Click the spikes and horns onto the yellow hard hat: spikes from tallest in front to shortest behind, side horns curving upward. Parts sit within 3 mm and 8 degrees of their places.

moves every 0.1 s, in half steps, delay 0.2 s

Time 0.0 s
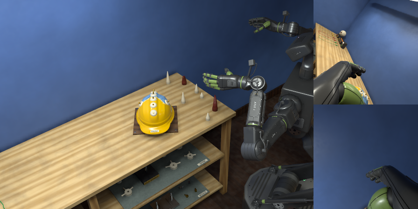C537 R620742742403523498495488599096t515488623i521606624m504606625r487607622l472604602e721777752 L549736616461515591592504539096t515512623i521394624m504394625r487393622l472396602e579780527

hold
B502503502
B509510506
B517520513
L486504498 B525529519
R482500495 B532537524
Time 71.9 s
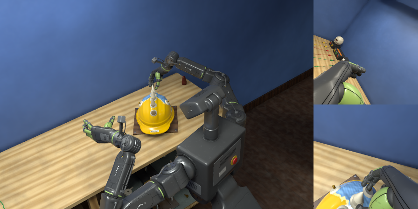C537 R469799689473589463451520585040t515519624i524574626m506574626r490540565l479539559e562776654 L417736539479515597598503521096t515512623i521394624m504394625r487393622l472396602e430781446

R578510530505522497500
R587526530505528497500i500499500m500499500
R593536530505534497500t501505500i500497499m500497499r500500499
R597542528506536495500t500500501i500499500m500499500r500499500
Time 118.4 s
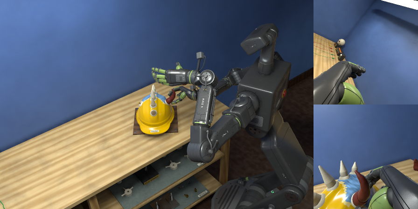C537 R494815674415552494480479596050t515514624i523578625m506579625r490541560l478540554e594805706 L489708591460515590592503540096t515512623i521394624m504394625r487393622l472396602e520753504

Rr500500502l500500502
Rr500500502
R504498500r500500502
R512498501r500500502l501500501
R520498504r500499501
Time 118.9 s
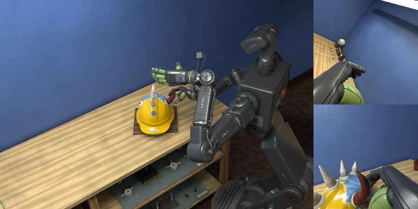C537 R493815674415552494480479596048t515515624i523578625m506578625r490541564l478540558e594805706 L489708591460515590592503540096t515512623i521394624m504394625r487393622l472396602e520753503

R533498509r500499501
R542498516l500499501e529496524
R547498531500500496500e537488533
R548498546498500492500e546484538
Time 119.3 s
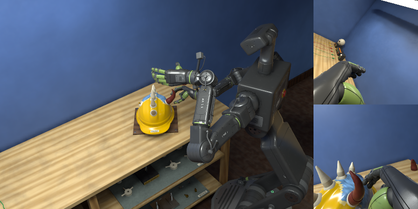C537 R500815676415552494480479596048t515515624i523578625m506578625r490540566l479540559e599805709 L489708591460515590592503540096t515512623i521394624m504394625r487393622l472396602e520753504

R543500564499502487500e551476543
R534504579499502483500e550466547
R529502592498502481500e550456547
R526502600497502479500e551452545
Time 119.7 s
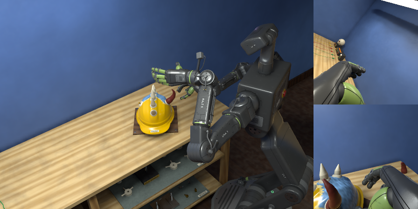C537 R509816689420560494479481596048t515515624i523578625m506578625r490540566l478539560e609799718 L489708591460515590592503540096t515512623i521394624m504394625r487393622l472396602e520753503

R525502601497502479500e549452539
R525502603497502479500e545452535
R525504603497502479500e540452530
R525502601499502478500
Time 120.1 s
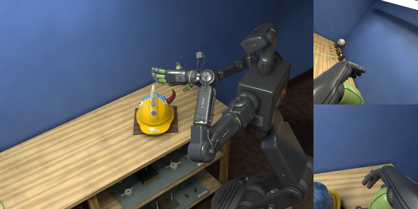C537 R513818709429570494478486597048t515515624i523578625m506578625r490540566l478539560e618792725 L489708591460515590592503540096t515512623i521394624m504394625r487393622l472396602e521753503

R523502602499502478500
R523502602497502479500
R525504601497502479500
R525504601499502478500e509466511
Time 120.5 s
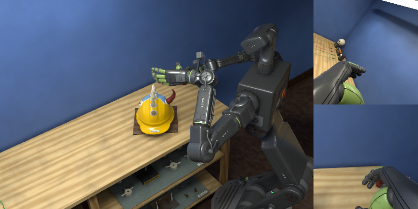C537 R519820735443582494478492597048t515515624i523578625m506578625r490540566l478539560e627780731 L489708591460515590592503540096t515512623i521394624m504394625r487393622l472396602e520753503

R525504601499502478500
R521504598499502478500
R518510586498502481500
R514516573500502485500
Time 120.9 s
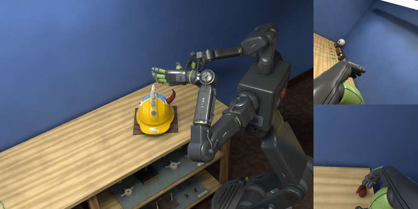C537 R524822757458590493478497597048t515515624i523578625m506578625r490540566l478539560e627774733 L490708591460515590592504540096t515512623i521394624m504394625r487393622l472396602e521753503

R507520554499502489500
R503522536500502491500
R500520520
R498514505
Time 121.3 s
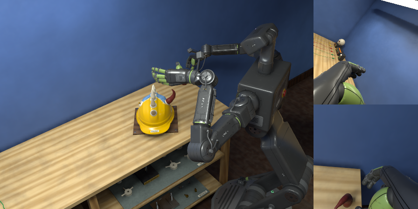C537 R526827770467594492479500598048t515515624i523578625m506578625r490540566l478539560e623775733 L490708591460515590592503540096t515512623i521394624m504394625r487393622l472396602e521753503

R500508500500500500500
hold
hold
R501498497
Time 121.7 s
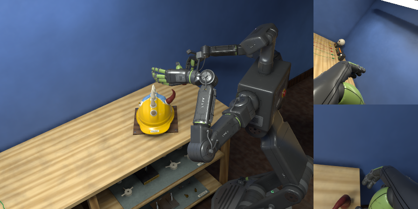C537 R525829771467594492479500598048t515515624i523578625m506578625r490540566l478539560e622776733 L490708591460515590592504540096t515512623i521394624m504394625r487393622l472396602e521753503

hold
hold
hold
R501498497
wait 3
R497504499
R495514498
R489526496
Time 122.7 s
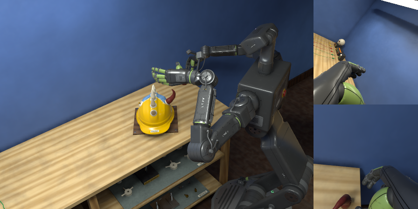C537 R525829771467594493479500598048t515515624i523578625m506578625r490540566l478539560e621776732 L490708591460515590592503540096t515512623i521394624m504394625r487393622l472396602e521753503

R487534495
R484538494502502499500e474512492
R481542493
R480540494
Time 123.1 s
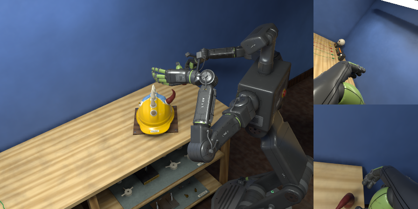C537 R522836770467594493479500598048t515515624i523578625m506578625r490540566l478539560e617779731 L490708591460515590592503540096t515512623i521394624m504394625r487393622l472396602e521753503

R482540495
R487532495
R489522496t500505500i500495500m501496500
R492512497
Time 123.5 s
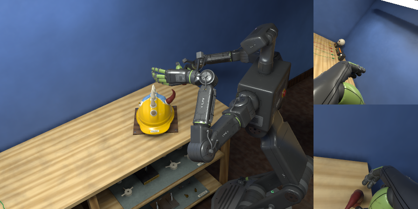C537 R518846769468594493480500598048t515515624i523578625m506578625r490540566l478539560e611783728 L489708591460515590592503540096t515512623i521394624m504394625r487393622l472396602e521753503

R497508497m500496500
Rt500504500i500496500m500496500
R500498500i500496500m500496500
Rt499503500i500496500m500496500
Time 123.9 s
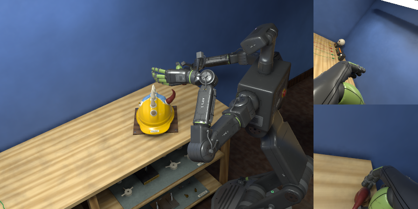C537 R516849768468594493480500598039t516520624i523573625m506574625r490540566l478539560e609784727 L490708591460515590592503540096t515512623i521394624m504394625r487393622l472396602e521753503

Rt499503500i500496500m500496500
R502498499t500503500i500496500m500496500
Rt500504500i500496500m500496500
Rt500501500i500496500m500496500
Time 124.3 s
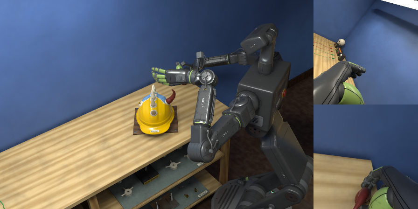C537 R516849768468594493480500598031t515523624i523568625m506569625r490540566l478539560e609784727 L490708591460515590592503540096t515512623i521394624m504394625r487393622l472396602e521753503

Rt500499500i500496500m500501500
Rt500503500i500499500m500499500
Rt501508498i500499499m500498499r500500498l501501499
Rr500500497l501500497
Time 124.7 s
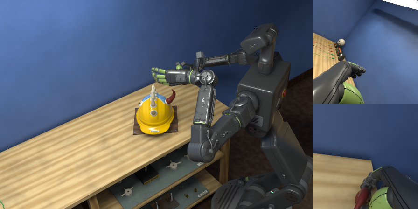C537 R516849768467594493480500598029t515523624i524565626m506568625r490540566l478539560e609784727 L490708591460515590592503540096t515512623i521394624m504394625r487393622l472396602e521753503

R502490499t500506499
R502480499t500506499i500497499m500497499r500500497l500500497
R502464499t500507499m500496499r500500497l501500497
R503452501
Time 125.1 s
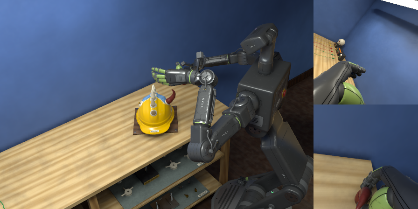C537 R516847768467594493480500598027t515525624i524566625m506568625r490540563l479539557e610784727 L489708591460515590592503540096t515512623i521394624m504394625r487393622l472396602e521753503

R503434501t501508499i499496500m500495499r500500497l501501498
R503420501t501509498l500501498e509464516
R501412502t501510498i499495499m499494498r500501497e507460515
R502410504498500501500l500501498e508464512
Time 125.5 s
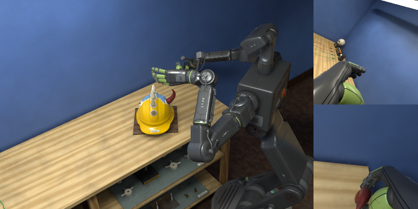C537 R516834769467594494480500598027t515525624i524566625m507568625r490540560l479540554e612778730 L490708591460515590592504540096t515512623i521394624m504394625r487393622l472396602e521753503

R502418504t501512497i499494498m500493497r500501498e504468509
R501430502m500493498
R502450499
R503466501r499501499l500501499
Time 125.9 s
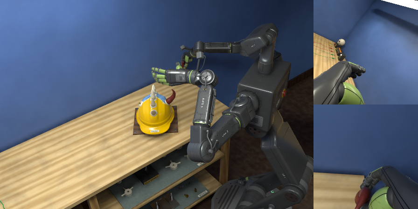C537 R516816769467594493480500598026t515525624i524565625m506567625r490541557l479541552e613771732 L490708591460515590592503540096t515512623i521394624m504394625r487393622l472396602e521753503

R503480501
hold
Rr500502499
hold
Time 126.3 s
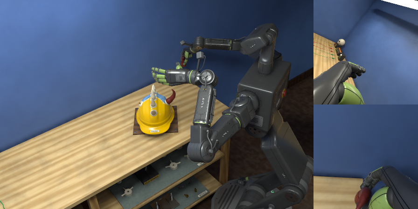C537 R516812770467594493480500598026t515525624i524565625m506567625r490542556l478542551e613769733 L490708591460515590592503540096t515512623i521394624m504394625r487393622l472396602e521753503

B501501501
B504507509
B510517525
B517529542
B523540555
B526546563
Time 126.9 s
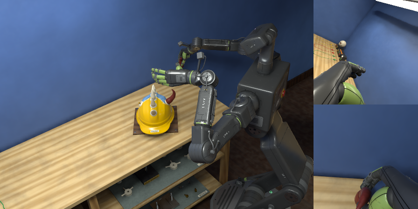C537 R504812763467594491475501597026t515525624i524565625m506567625r490543556l478542551e597769729 L487707584455515588589504545096t515512623i521394624m504394625r487393622l472396602e521753493

B526546564
B524543560
B520536550
B514526537
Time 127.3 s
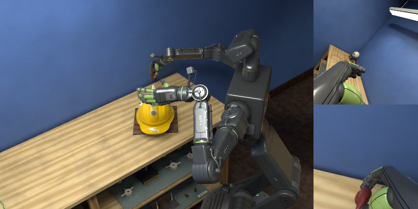C537 R454812726470594485457500590026t515525624i524565625m506567625r490543556l478542551e554769712 L470709547439515578579503561096t515512623i521394624m504394625r487393622l472396602e524753467

B507514520
B505506510
B510507516
B520517533
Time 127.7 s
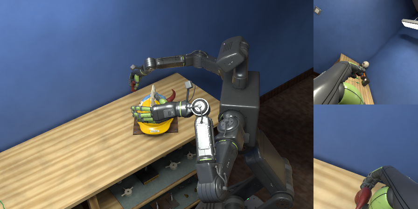C537 R434812705472594483449500586026t515525624i524565625m506567625r490543556l478542551e538769704 L469708528432515572573503568096t515512623i521394624m504394625r487393622l472396602e526753456

R489502490500500500500 B530527549
B537534559
R488498484 B541537565
B539536564
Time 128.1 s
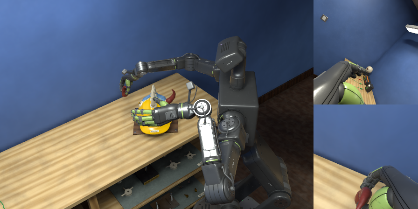C537 R417812690472594479441501581026t515525624i524565625m506567625r490543556l478542551e519770695 L467707518426515565567505574096t515512623i521394624m504394625r487393622l472396602e530753448

B535532557
B527525545
B518516530
B508507514
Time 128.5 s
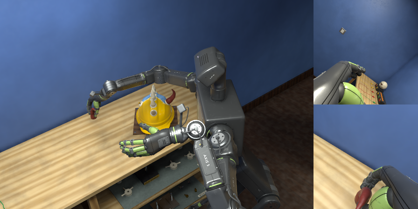C537 R374812637478594475426500567026t515525624i524565625m506567625r490543556l478542551e473769665 L459709478414515549550503587096t515512623i521394624m504394625r487393622l472396602e539753426

B507503510
B515505520
B528511536
B539516549
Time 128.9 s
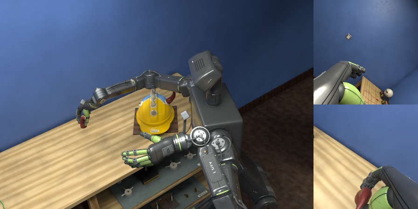C537 R368811626478594473422500563026t515525624i524565625m506567625r490543556l478542551e463769657 L462707471411515544545504589096t515512623i521394624m504394625r487393622l472396602e540753422

B546520558
B548522562
B546520559
B540517552
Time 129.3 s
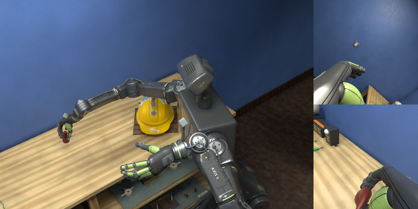C537 R341812585484594470413501550026t515525624i524565625m506567625r490543556l478542551e429770630 L458708448406515529530503595096t515512623i521394624m504394625r487393622l472396602e546753412

B531514542
B520509528
B509504512
hold
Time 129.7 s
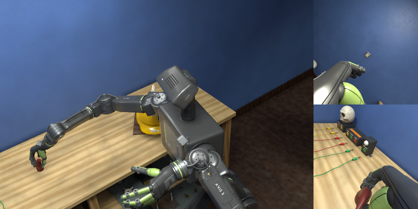C537 R325812545488594469407500536026t515525624i524565625m506567625r490543556l478542551e408769607 L460708427402515515516503599096t515512623i521394624m504394625r487393622l472396602e553753406

hold
hold
hold
Rt500511498
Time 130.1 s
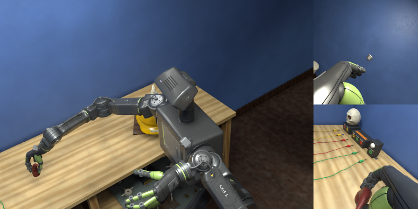C537 R325812544488594468407500536026t515525624i524565625m506567625r490543556l478542551e408769607 L462708426402515514515504599096t515512623i521394624m504394625r487393622l472396602e552753405

hold
hold
hold
hold
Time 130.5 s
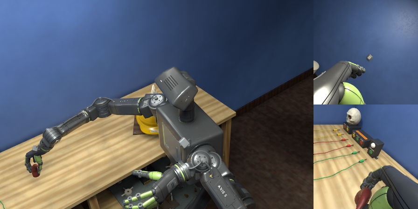C537 R324812543488594468406500535026t515525624i523565625m506567625r490543556l478542551e407770606 L461708425402515514515503599096t515512623i521394624m504394625r487393622l472396602e552753405

R510496513499498498500
R520494524498496496500
R532492540498496492500
R546490556498494490500
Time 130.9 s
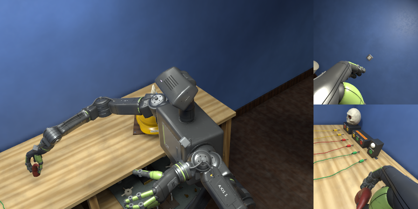C537 R326812545489594468406501535026t515525624i523565625m506567625r490543556l478542551e408769609 L461708426402515514515503599096t515512623i521394624m504394625r487393622l472396602e552753405

R557486571497490488500
R564486581495488485500
R568486585495488485500
R568486585495488485500
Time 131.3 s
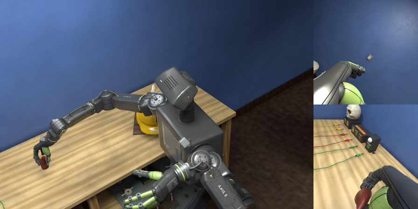C537 R336810558499594466405509529026t515525624i523565625m506567625r490543556l478542551e417767625 L461708426402515514515503599096t515512623i521394624m504394625r487393622l472396602e552753405

R567486584495488485500
R567488584495490485500
R569490583495490485500
R569492583494488483500
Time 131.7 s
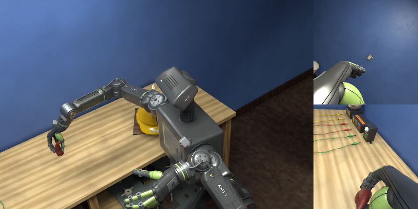C537 R349808574511592463404520522026t514525624i523565625m506567625r490543556l478542551e427762637 L461708426402515514515504599096t515512623i521394624m504394625r487393622l472396602e552753405

R568494585496488482500
R568496585497488484500
R567498584495488485500
R567498584495488485500e563472526
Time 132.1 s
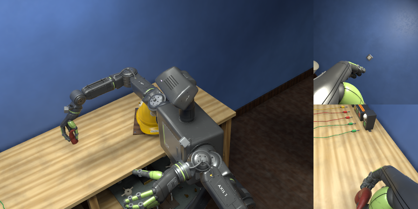C537 R366806595527588461407534512026t514525624i523565625m506567625r490543556l478542551e445752651 L461708426402515514515504599096t515512623i521394624m504394625r487393622l472396602e552753405

R567498584497488484500
R566498582497488484500
R567498584497490484500t501512497i499495499
R569498583495490485500
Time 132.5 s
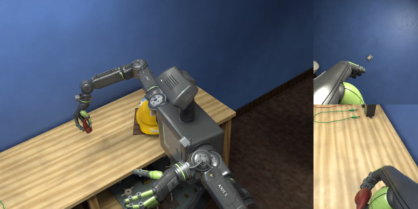C537 R380806612538584461410543504026t514525624i523565625m506567625r490543556l478542551e455747655 L461708426402515514515504599096t515512623i521394624m504394625r487393622l472396602e552753405

R569500583495488485500
R566500582498488486500
R566502582498488486500
R566504582497488484500
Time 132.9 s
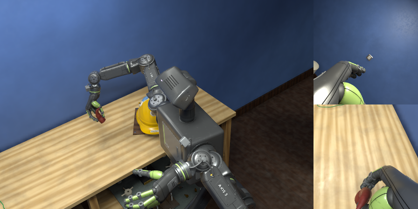C537 R397806633552576462416554494026t515525624i523565625m506567625r490543556l478542551e467741657 L461708426402515514515504599096t515512623i521394624m504394625r487393622l472396602e552753405

R566504582495488485500
R566504582495488485500
R566504582497488484500
R567506579497488484500
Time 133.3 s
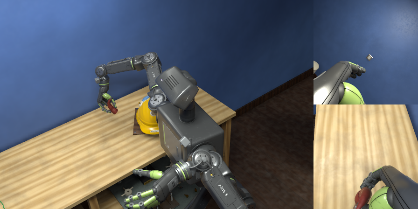C537 R412807652564569465424563485026t515525624i523565625m506567625r490543556l478542551e471740657 L461708426402515514515504599096t515512623i521394624m504394625r487393622l472396602e552753405

R565510569498490486500
R560514558499492489500
R553516544498494492500
R544516528499494494500
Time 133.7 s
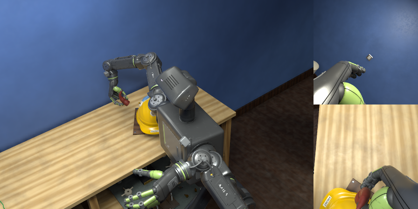C537 R427809669574560468433571478026t515525624i523565625m506567625r490543556l478542551e470741657 L461708426402515514515504599096t515512623i521394624m504394625r487393622l472396602e552753405

R530514513
R519512502
hold
hold
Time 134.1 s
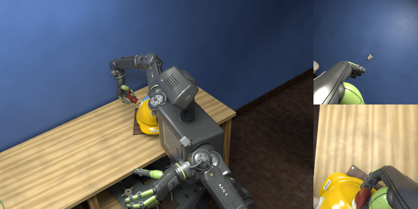C537 R436813675577557470436573475026t515525624i523565625m506567625r490543556l478542551e471742658 L461708427402515514515504599096t515512623i521394624m504394625r487393622l472396602e552753405

R499498498
hold
hold
R501498497
R502500499
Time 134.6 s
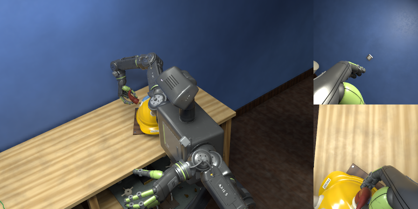C537 R436813675577557470436573475026t515525624i523565625m506567625r490543556l478542551e471742658 L461708426402515514515504599096t515512623i521394624m504394625r487393622l472396602e552753405

R504504500
R507506497
R509506496
R510506498
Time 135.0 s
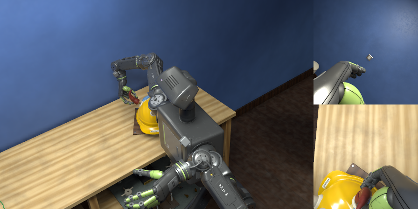C537 R437815675577557470436573475026t515525624i523565625m506567625r490543556l478542551e472742658 L461708426402515514515504599096t515512623i521394624m504394625r487393622l472396602e552753405

R506504499502500499500
R504502498
hold
R501498497
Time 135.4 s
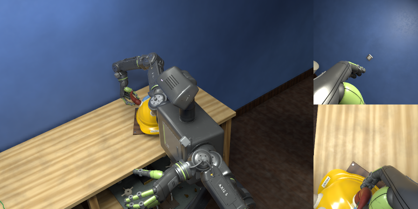C537 R439816675577557471436573476026t515525624i523565625m506567625r490543556l478542551e473742658 L461708426402515514515504599096t515512623i521394624m504394625r487393622l472396602e552753405

hold
Rm500492497
hold
hold
R498496496
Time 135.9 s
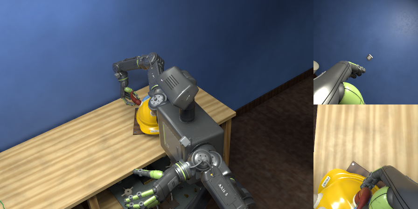C537 R439816675577557471436573476026t515525624i523565625m506567625r490543556l478542551e473742658 L461708426402515514515504599096t515512623i521394624m504394625r487393622l472396602e552753405

R497496495
hold
hold
R501500497t502516496i499493498m500491496
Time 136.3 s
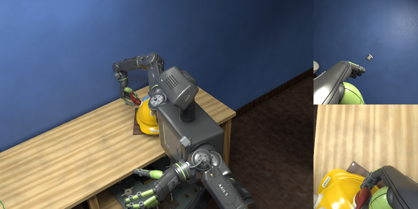C537 R439816675577557471436573476026t515525624i523565625m506567625r490543556l478542551e473742658 L461708426402515514515504599096t515512623i521394624m504394625r487393622l472396602e552753405

R504502498497498499500t503528491i498487496m500485494r500499501l500499501
R505504497t505538484i498482494m499480491
R507506497498498501500t505538484
R509506496498498501500t505539483i498482493r500501499l500501500
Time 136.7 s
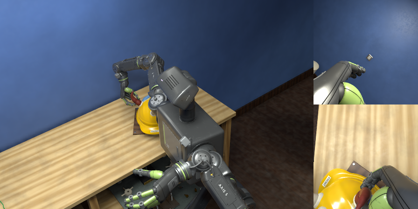C537 R440817675577556471437573474024t515526624i523564625m507566625r490542557l478541552e473742658 L461708426402515514515504599096t515512623i521394624m504394625r487393622l472396602e552753405

R510506498497498499500
Rt504539483
R509506496
hold
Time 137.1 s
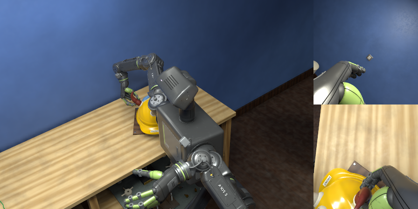C537 R440817675578556471437573472024t516526624i524563625m506565624r490543556l478542551e472743658 L461708426402515514515504599096t515512623i521394624m504394625r487393622l472396602e552753405

hold
R514508496
R516512497
R520514495
